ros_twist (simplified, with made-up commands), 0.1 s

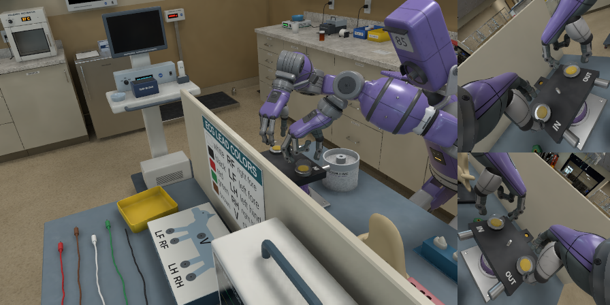R 629 -80 189, 0 0 -100, 89 46 0, 53, tips 15 13 125, 23 81 126, 7 80 125, -10 40 66. L 623 65 190, 0 0 -100, -92 39 0, 52, tips 15 -13 125, 24 -80 126, 6 -80 125, -10 -40 66. Base. Camera 1083 816 679, -28 -84 -47, -93 36 -10

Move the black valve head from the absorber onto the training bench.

right_twist: {linear: {x: -0.001, y: 0.000, z: -0.065}, angular: {x: 0.00, y: 0.00, z: 0.00}}
right_gripper: {position: 0.046}
right_thumb: {thumb_x: 0.002, thumb_y: 0.013, thumb_z: 0.000}
right_index: {index_x: 0.000, index_y: -0.024, index_z: 0.000}
right_middle: {middle_x: 0.000, middle_y: -0.023, middle_z: 0.000}
right_ring: {ring_x: 0.000, ring_y: 0.000, ring_z: 0.000}
left_twist: {linear: {x: -0.001, y: 0.003, z: -0.066}, angular: {x: 0.00, y: 0.00, z: 0.00}}
left_gripper: {position: 0.045}
left_thumb: {thumb_x: -0.002, thumb_y: -0.012, thumb_z: 0.000}
left_index: {index_x: 0.000, index_y: 0.025, index_z: 0.000}
left_middle: {middle_x: 0.000, middle_y: 0.024, middle_z: 0.000}
left_ring: {ring_x: 0.000, ring_y: 0.000, ring_z: 0.000}
cmd_vel: {linear: {x: 0.000, y: 0.000}, angular: {z: 0.00}}
